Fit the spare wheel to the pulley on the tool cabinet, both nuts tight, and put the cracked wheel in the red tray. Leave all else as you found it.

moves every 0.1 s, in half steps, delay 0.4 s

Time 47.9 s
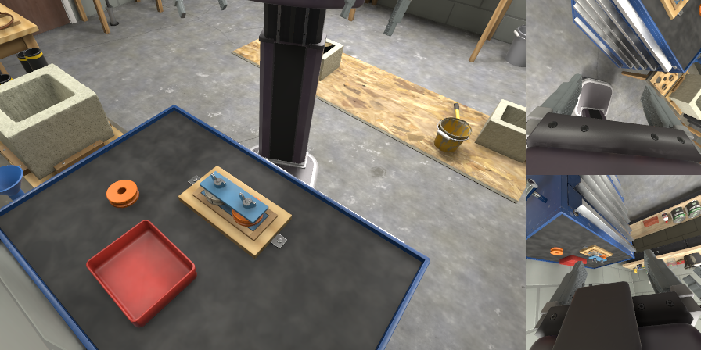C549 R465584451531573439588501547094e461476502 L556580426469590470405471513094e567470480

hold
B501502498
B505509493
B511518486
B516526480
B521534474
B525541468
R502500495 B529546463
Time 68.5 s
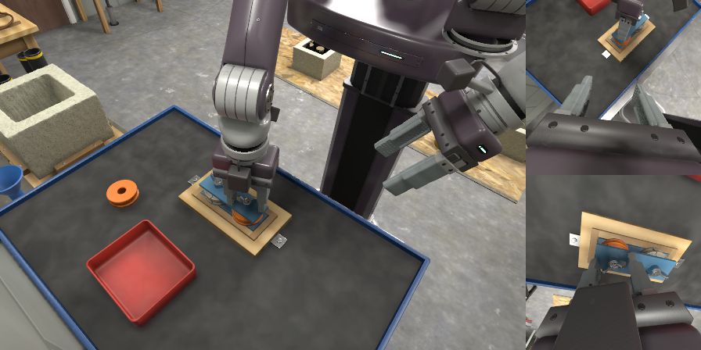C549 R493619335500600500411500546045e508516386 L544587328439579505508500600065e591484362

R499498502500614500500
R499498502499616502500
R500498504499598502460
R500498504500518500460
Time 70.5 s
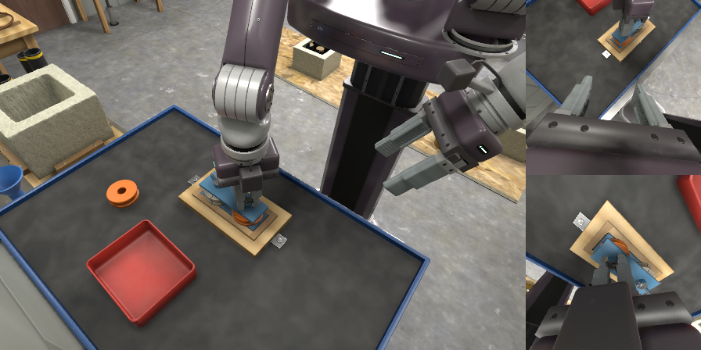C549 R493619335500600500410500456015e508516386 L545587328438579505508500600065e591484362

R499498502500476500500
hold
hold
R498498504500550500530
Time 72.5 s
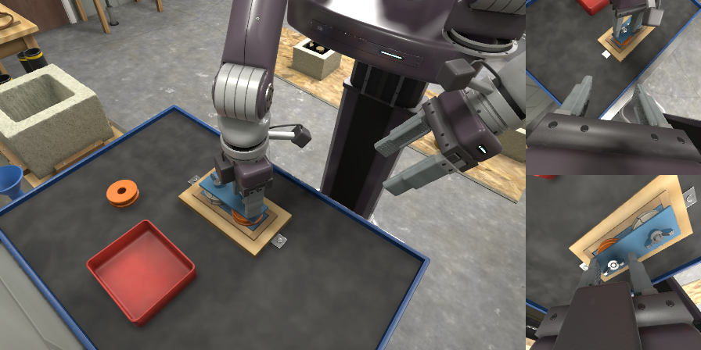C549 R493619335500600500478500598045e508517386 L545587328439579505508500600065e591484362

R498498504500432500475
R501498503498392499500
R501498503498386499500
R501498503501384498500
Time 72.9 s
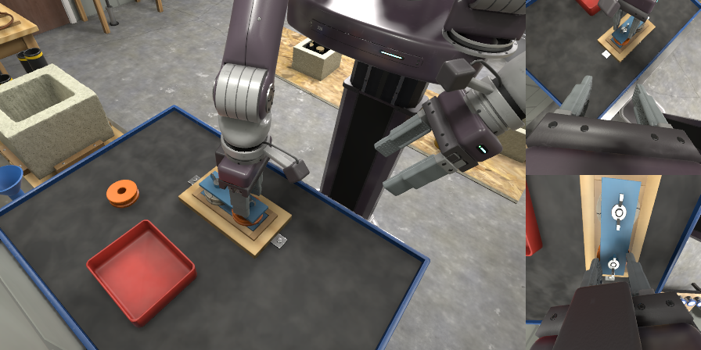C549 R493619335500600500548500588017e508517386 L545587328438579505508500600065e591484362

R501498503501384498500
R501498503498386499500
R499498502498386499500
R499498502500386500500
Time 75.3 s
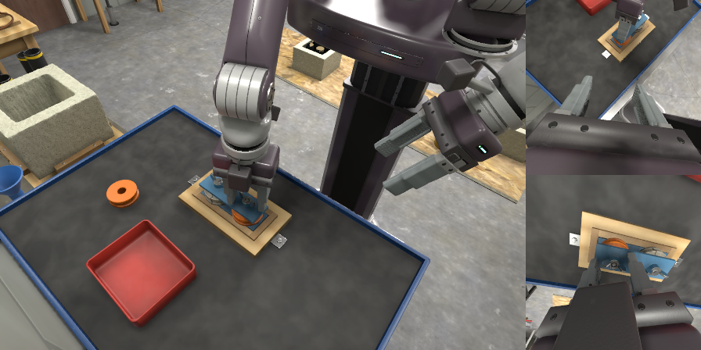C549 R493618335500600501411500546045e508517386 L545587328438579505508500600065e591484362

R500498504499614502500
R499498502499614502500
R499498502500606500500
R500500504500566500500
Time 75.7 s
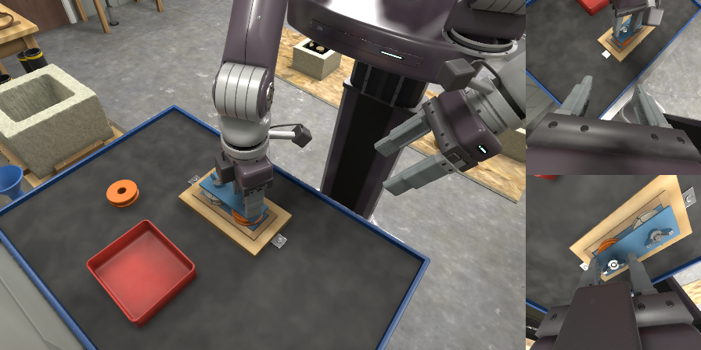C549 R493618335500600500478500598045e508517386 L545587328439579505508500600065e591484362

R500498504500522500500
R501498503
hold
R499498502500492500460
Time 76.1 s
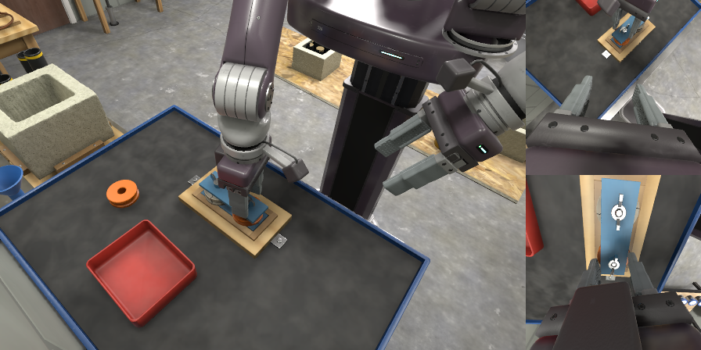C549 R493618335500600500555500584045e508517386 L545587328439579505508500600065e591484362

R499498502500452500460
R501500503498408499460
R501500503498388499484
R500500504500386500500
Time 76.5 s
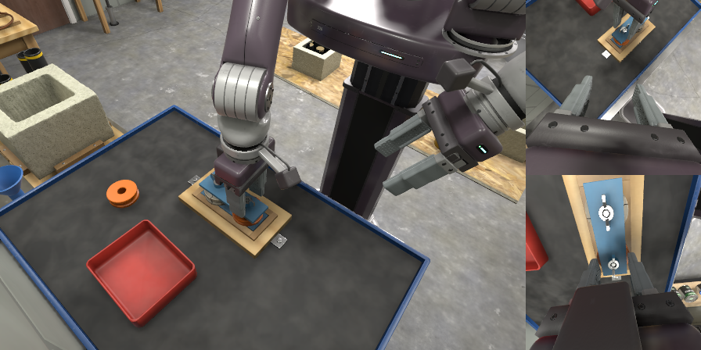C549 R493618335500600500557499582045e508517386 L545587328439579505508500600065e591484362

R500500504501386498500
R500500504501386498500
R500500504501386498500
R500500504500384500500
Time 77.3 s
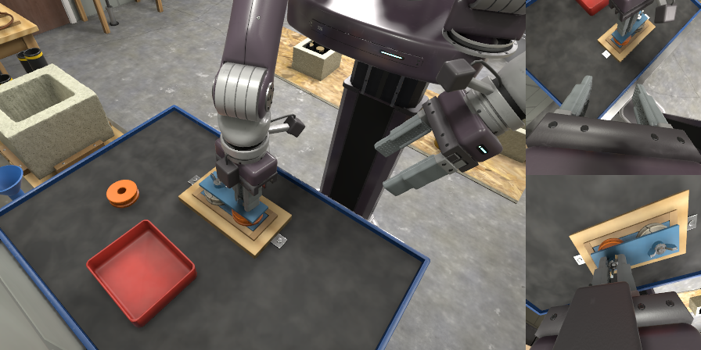C549 R493618335500600500419500559015e508517386 L545587328439579505508500600065e591484362

R500498504498386499500
R500498504498386499500
R501498503501384498500
R501498503501400498530
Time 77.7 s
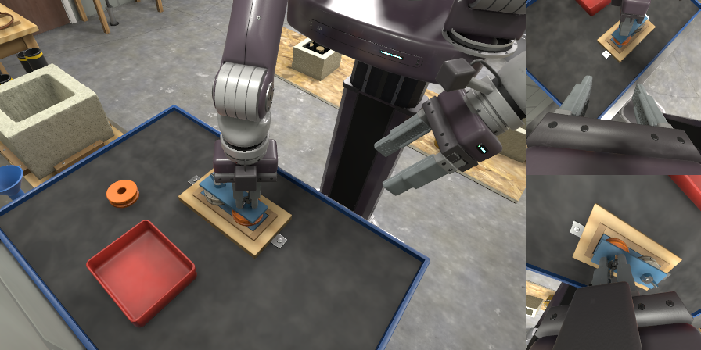C549 R493618335500600500403500476015e508517386 L544587328439579505508500600065e591484362

R501498503500484500500
R499498502500570500500
R499498502500608500500
R499498502499614502500
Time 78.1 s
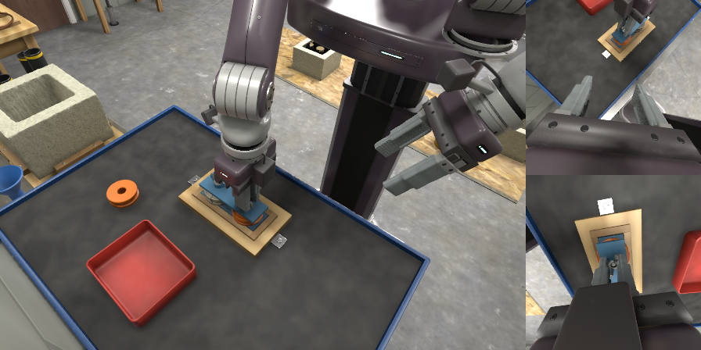C549 R493618335500600500455500411015e508517386 L545587328439579505508500600065e591484362

R500498504499614502500
R500498504500616500500
R499498502500614500500
R499498502500614500500
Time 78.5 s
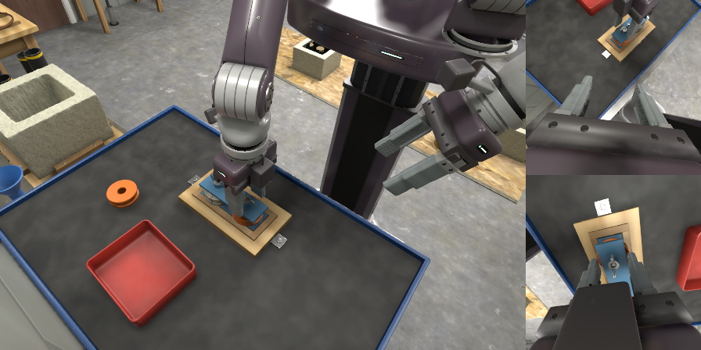C549 R493618335500600500418500442045e508517386 L545587328438579505508500600065e591484362

R501498503500616500500
R501498503499614502500
R501498503501614503500
R498498504500614500500
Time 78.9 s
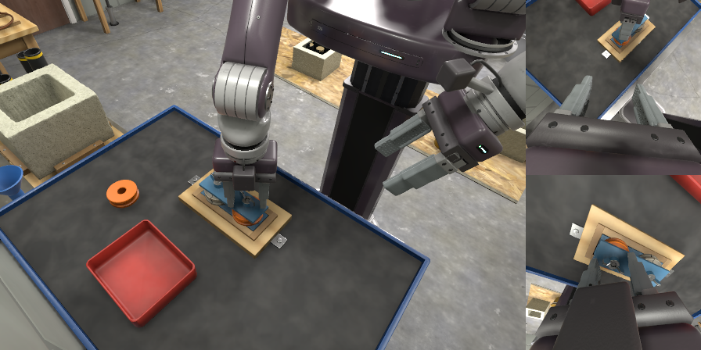C549 R493618335500600500403500526045e508517387 L545587328439579505508500600065e591484362

R498498504500614500500
R501500503500614500500
R501500503499614502500
R501498503499608502500
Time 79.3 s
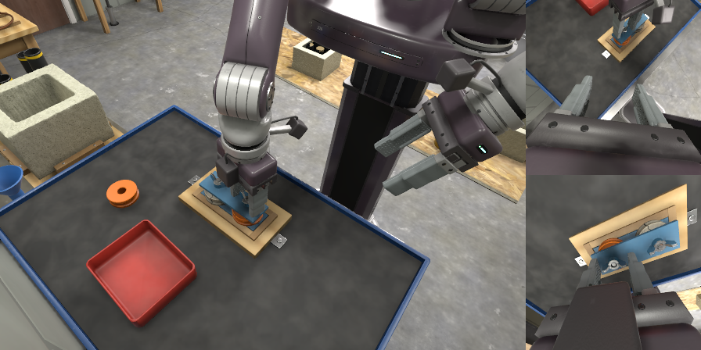C549 R493618335500600500458500591045e508517387 L545587328439579505508500600065e591484362

R501496503500566500500
R498498504500522500500
hold
hold
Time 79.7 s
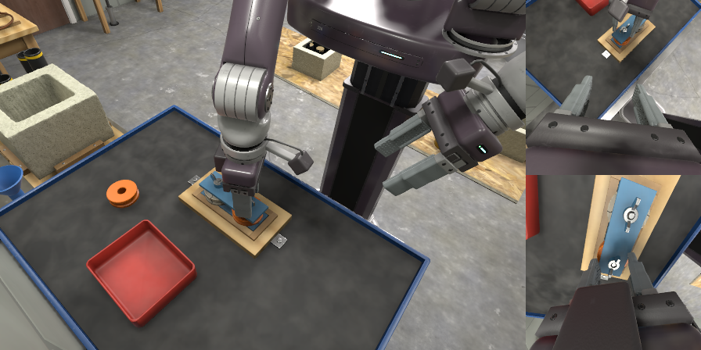C549 R493618335500600500541500591045e508517386 L544587328439579505508500600065e591484362

R501498503500454500460
R501498503498408499460
R501498503498394499460
R501498503500392500484
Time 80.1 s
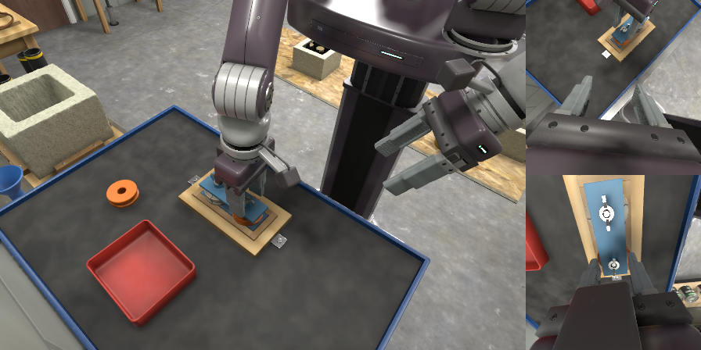C549 R493618335500600500558500581045e508517387 L545587328439579505508500600065e591484362

R499498502501392498500
R499498502501390498500
R501498503500390500500
R501498503498392499500
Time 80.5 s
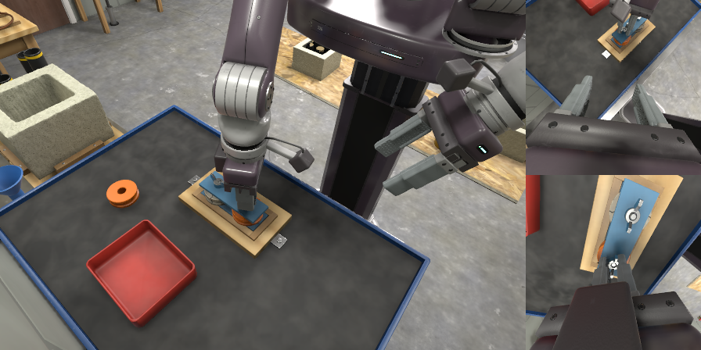C549 R493618335500600500498500600015e508517387 L545587328439579505508500600065e591484362

R501498503501392498500
R499498502501392498500
R499498502501392498500
R500498504498392499500
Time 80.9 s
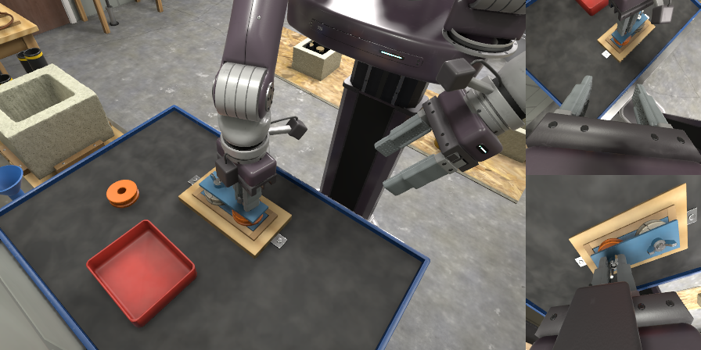C549 R493618335500600500425500566015e508517387 L545587328439579505508500600065e591484362

R500498504498392499500
R501498503501390498500
R499498502501390498500
R499498502500392500500
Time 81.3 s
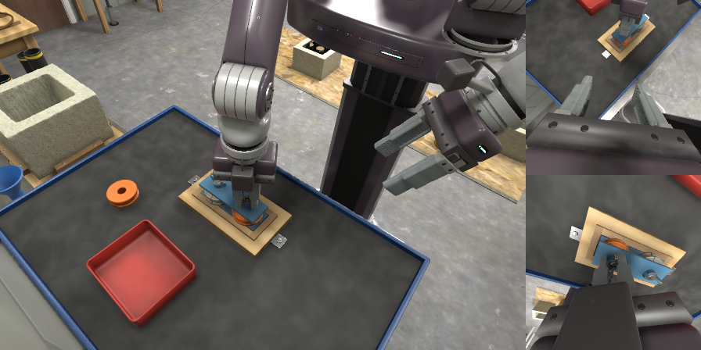C549 R493618335500600500401500490015e508517387 L545587328438579505508500600065e591484362

R501498503498392499500
R501498503498392499500
R499498502501392498500
R498498504501400498500
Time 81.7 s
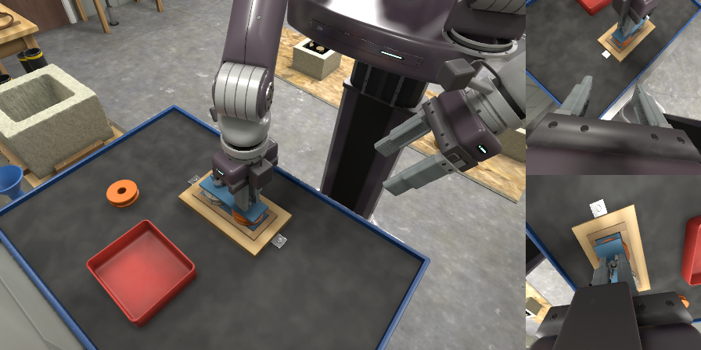C549 R493618335500600500441500419015e508517386 L544587328439579505508500600065e591484362

R500496504498438499500
R501494503499478502500
R501494503500496500500
hold
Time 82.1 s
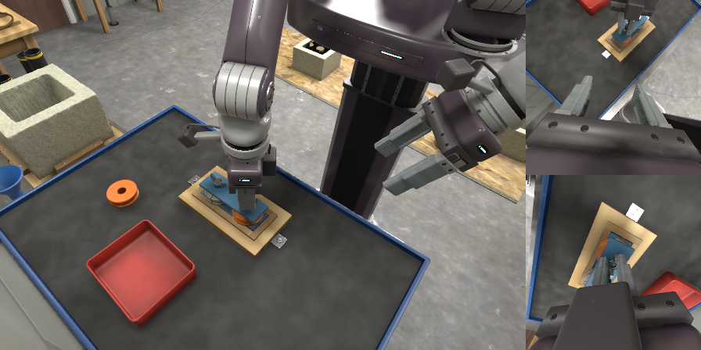C549 R493618335500600501518501402015e508517387 L545587328439579505508500600065e591484361

hold
hold
R498484504500502500500
R499470506500508500500
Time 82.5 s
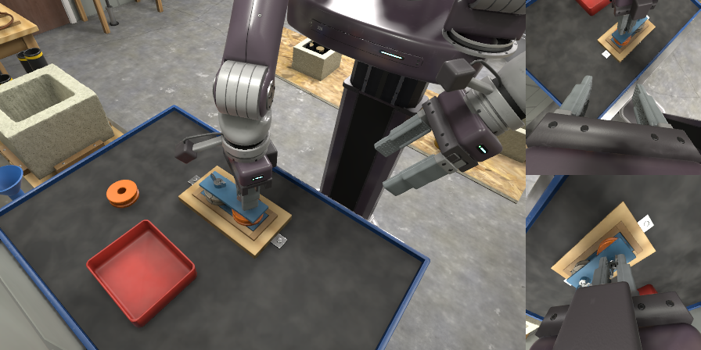C549 R493618335500600500536500407015e508516387 L545587328438579505508500600065e591484362

R503474517500532500500
R508486530500560500500
R510494540502584501500e504468511 Le498502499
R510496546502600501500
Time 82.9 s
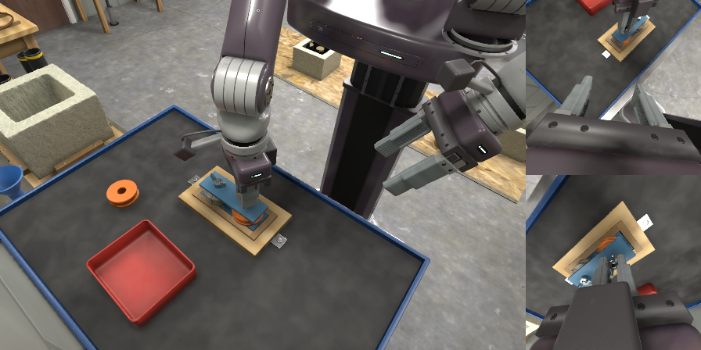C549 R493614335500600500534500406015e509514388 L544587328439579505508500600065e591484362

R511498549500608500500
R512500551500610500500
R512498551502608501500
R513500550502610501500
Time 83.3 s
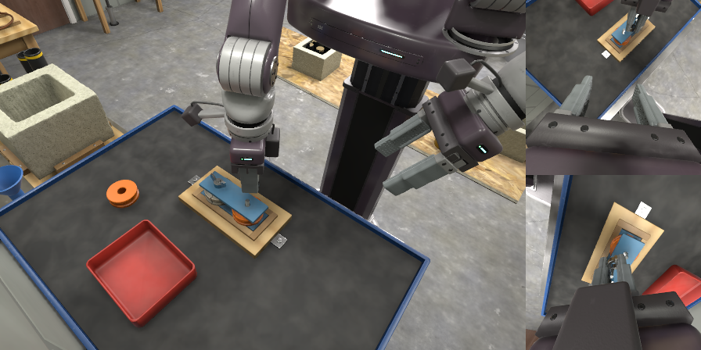C549 R495613343500600500475500403015e509507391 L545587328438579505508500600065e591484362

R511508543502610501500
R508522535502608501500
R505540522500608500500
R505554513500606500500 L499498502
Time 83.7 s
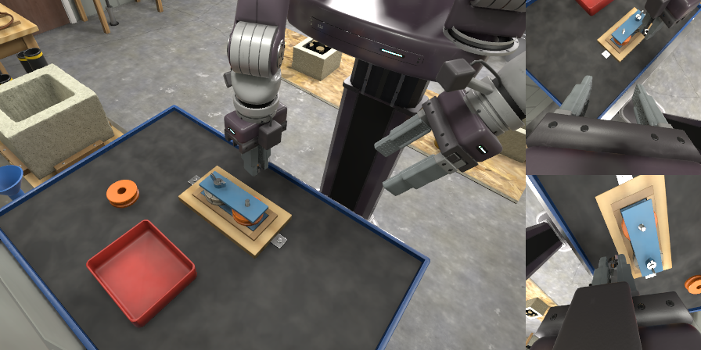C549 R498613354500600500411500454015e510501395 L545587328439579505508500600065e591484362

R503554508500592500500
R502548505499572502500
R501538503497542501500
R500528504
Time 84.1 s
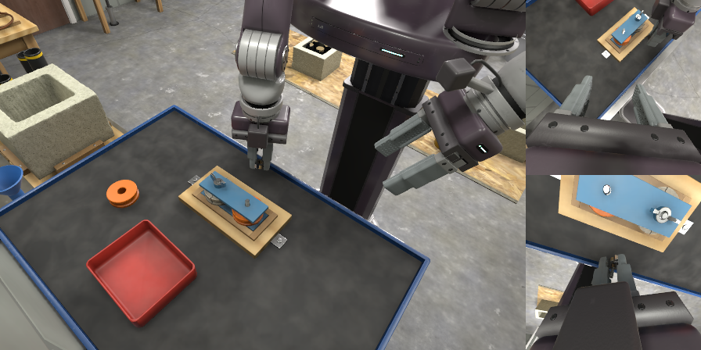C549 R499622359500600501406500533015e510506394 L544587328439579505508500600065e591484362

R500514504
R501502503500500500500
hold
hold
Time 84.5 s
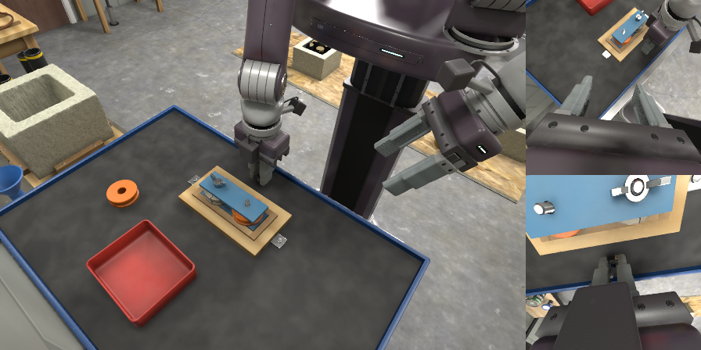C549 R500631359500600500423500564015e509512391 L544587328439579505508500600065e591484362

R499498502500500500520
hold
hold
hold
R501488503
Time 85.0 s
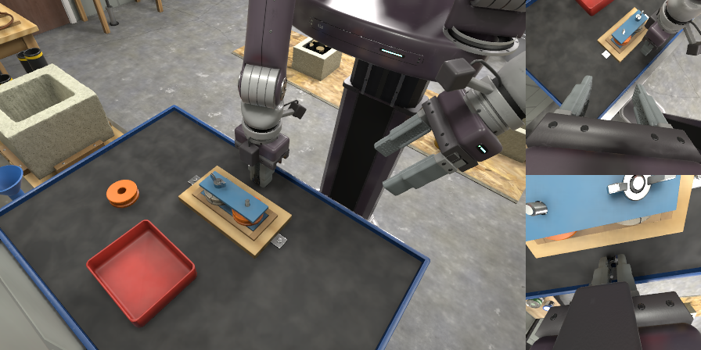C549 R500631359500600500423500564015e509513391 L544587328439579505508500600065e591484362

R501470503
R499452502500502500500
R496438500500504500500
R485436493500516500503
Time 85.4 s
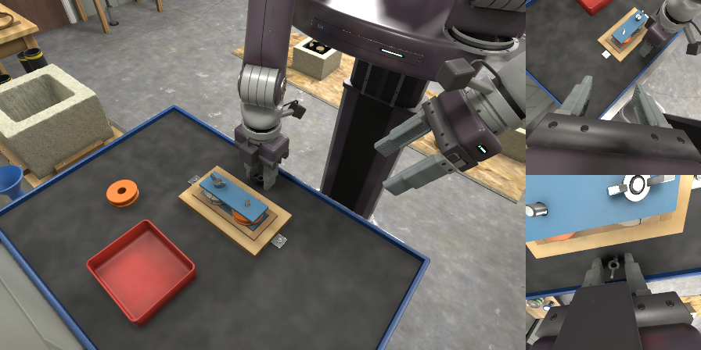C549 R500631359500600500423500564035e509512391 L544587328439579505508500600065e591484362

R474446486500534500500
R458460476500552500506
R448472470500564500500
R444478468502570501503
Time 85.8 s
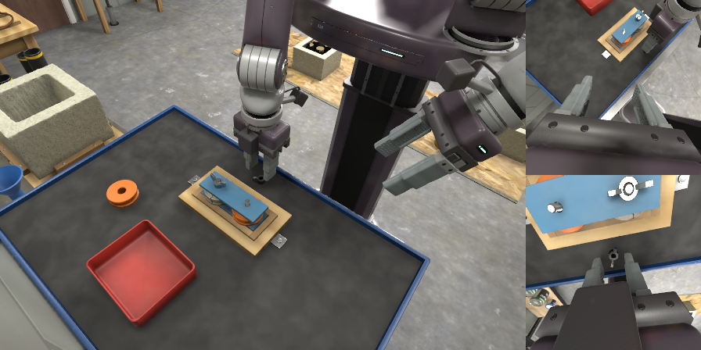C549 R499620358500600500425500566035e510503395 L545587328438579505508500600065e591484362

R444480468502570501500
R451482473499560502500
R466488482499542502500
R482492492499524502500
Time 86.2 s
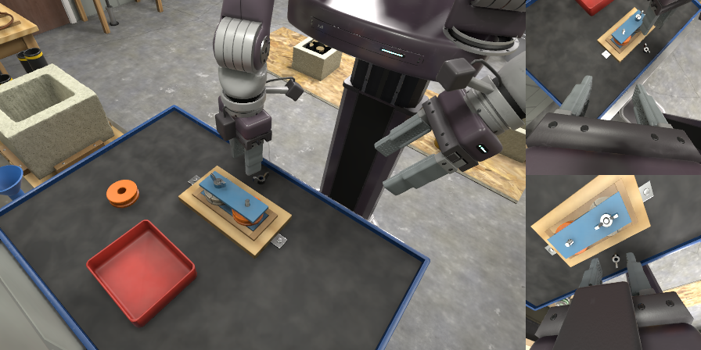C549 R489612352500600500459500591044e505503395 L544587328439579505508500600065e591484362

R493494497497510501500
hold
hold
hold
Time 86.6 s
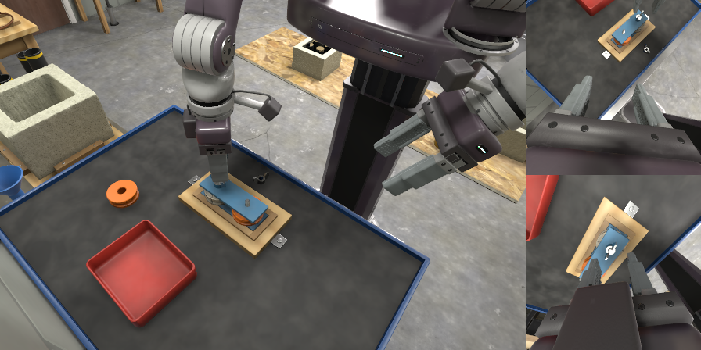C549 R480609347500600501497499600044e501506394 L544587328439579505508500600065e591484362

hold
R501512503500524500500
R501526503500550500500
R499534502500566500500
R499536502500574500500
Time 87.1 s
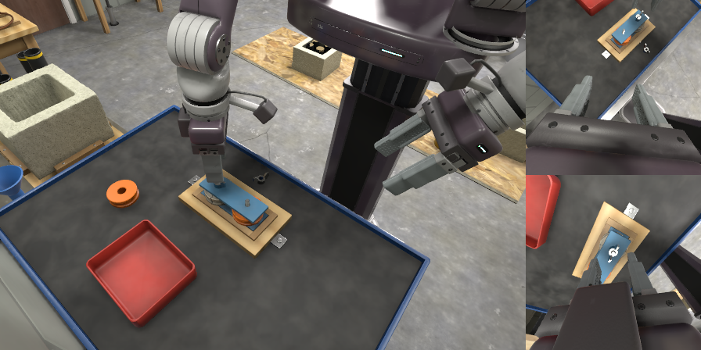C549 R479609347500600500500500600044e501506394 L544587328439579505508500600065e591484362

R501532503500566500500
R501524503499552502500
R501512503499528502500
R501502503500508500460
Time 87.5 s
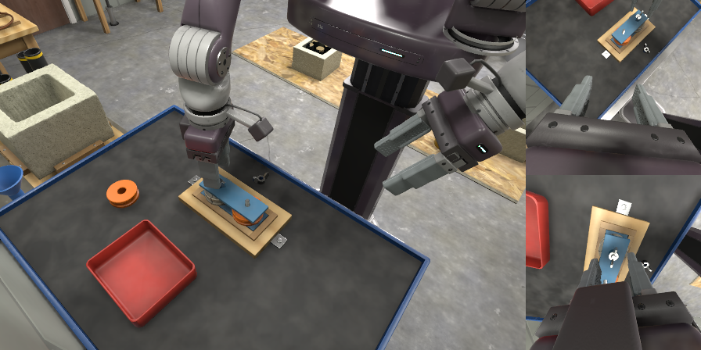C549 R479615347500600500538500592044e500511392 L544587328439579505508500600065e591484362

R501498503500500500460
R501498503500500500460
R499498502500500500483
hold
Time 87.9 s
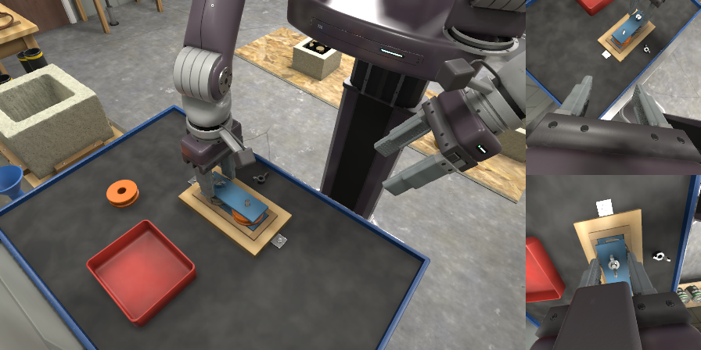C549 R479620346500600500565500576044e500513391 L544587328439579505508500600065e591484362

hold
R501498503500450500500
R501498503498400499500
R501498503498384499500
R499498502499382497500
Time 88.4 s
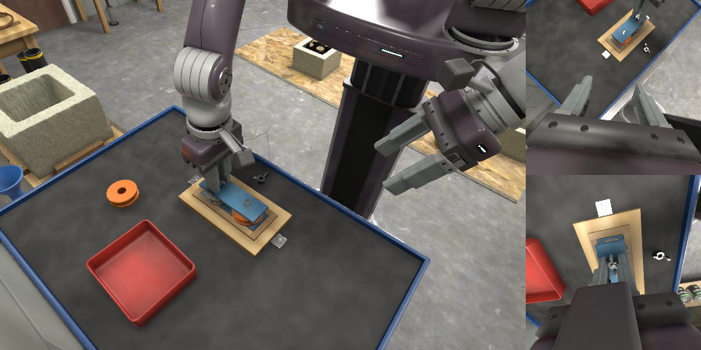C549 R479620346500600500565500576016e500513391 L544587328439579505508500600065e591484362

R499498502501382498500
R499498502500382500500
R500498500498382499500
R500498500498382499500
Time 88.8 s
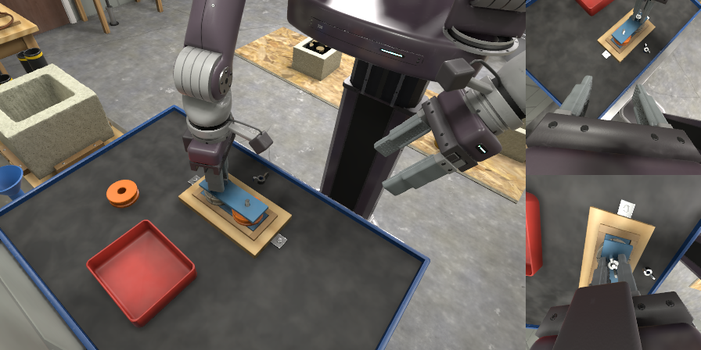C549 R479620347500600500501500600016e499513391 L544587328439579505508500600065e591484362

R500498500498382499500
R500498500498382499500
R500498500498382499500
R502498501498382499500
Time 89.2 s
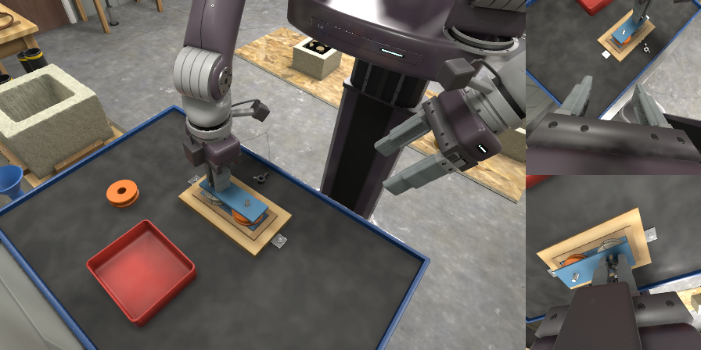C549 R479619347500600500423500563016e500513391 L544587328439579505508500600065e591484362

R502498501498382499500
R502498501501382498500
R502498501501382498500
R502498501498398499529
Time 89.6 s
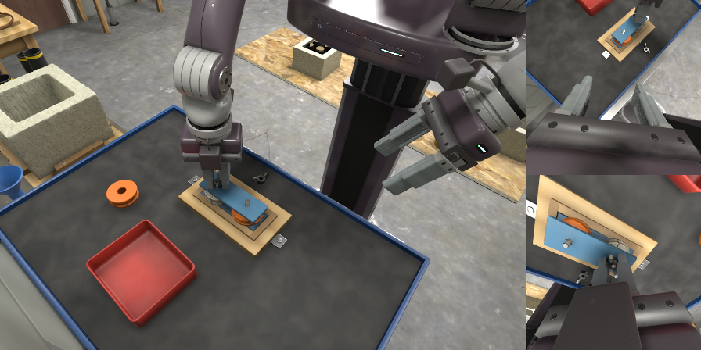C549 R479619347500600500402500479016e500513391 L544587328439579505508500600065e591484362

R502498501498480499500
R501498503500568500500
R501498503500608500500
R501498503500616500500
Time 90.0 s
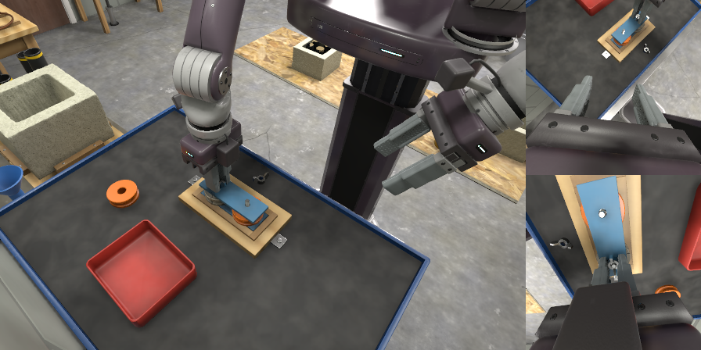C549 R479619347500600500454500411019e500513391 L544587328439579505508500600065e591484362

R499498502502616501500
R499498502502614501500
R501498503499614502500
R500498504499614502500
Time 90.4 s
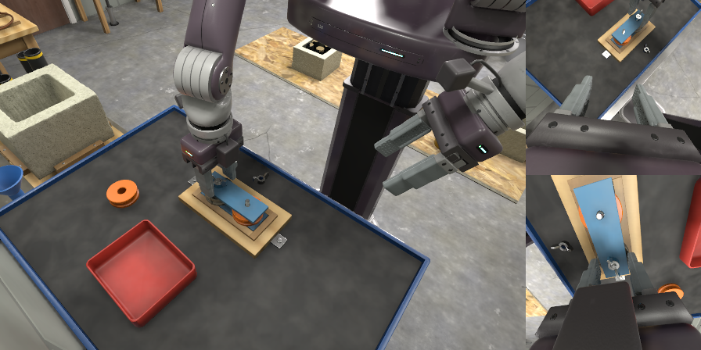C549 R480619346500600500418500442045e500513391 L544587328439579505508500600065e591484362

R501498503500616500500
R501498503500614500500
R499498502500614500500
R499498502500614500500
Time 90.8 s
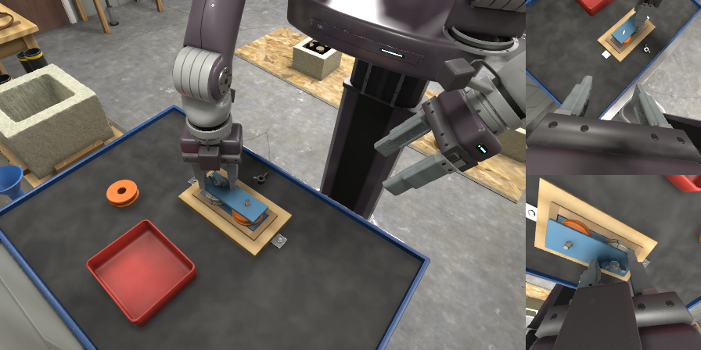C549 R479619346500600500403500525045e500513391 L544587328439579505508500600065e591484362

R501498503499614502500
R501498503501614503500
R501498503500616500500
R501498503500598500460
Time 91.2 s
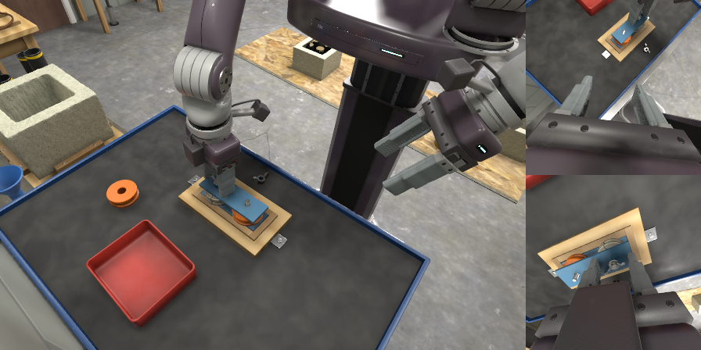C549 R479619346500600500457500590045e500513391 L544587328439579505508500600065e591484362

R501498503500518500460
R499498502500432500462
R499498502498392499500
R499498502498386499500
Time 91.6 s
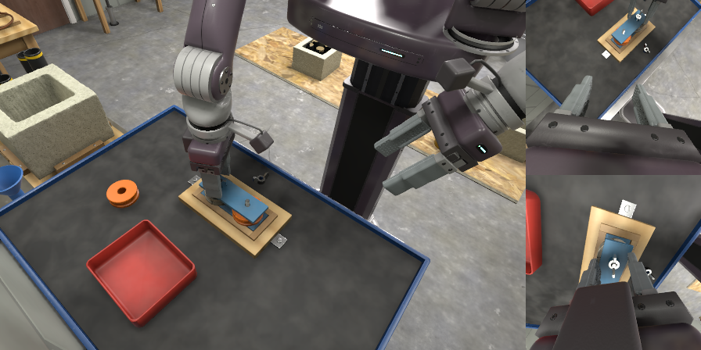C549 R480619346500600500540500592045e500513391 L544587328439579505508500600065e591484362

R499498502498386499500
R499498502500384500500
R499498502500386500500
R500498500498384499500
